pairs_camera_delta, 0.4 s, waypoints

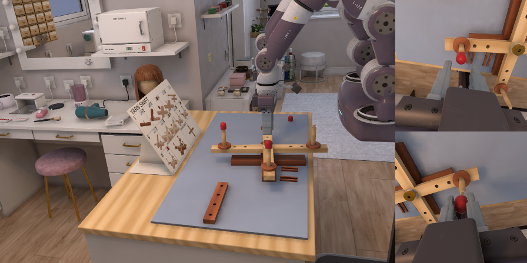R 274 -135 1480, 9 91 40, 26 -41 87, 22. L 227 -10 1180, 9 92 39, 28 -40 87, 34. Base. Camera 703, -8 -91 -40

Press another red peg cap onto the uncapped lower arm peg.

R: position x=+5 y=+14 z=+7 rotation rx=+0.1 ry=-0.1 rz=+0.3 grip=-21 | L: position x=+0 y=+0 z=+1 rotation rx=-0.3 ry=+0.2 rz=-0.4 | base forward=+0 left=+0 turn_left=+0.0
